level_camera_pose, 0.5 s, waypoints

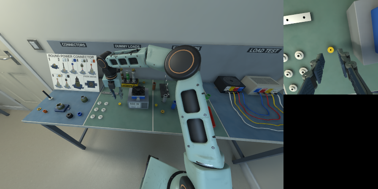R -170 494 456, 0 100 7, 100 0 1, 34. Camera 590, 0 72 69, 100 0 0
R458623364500600507600500501034

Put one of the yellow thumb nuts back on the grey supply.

R458635364500600500600500502034
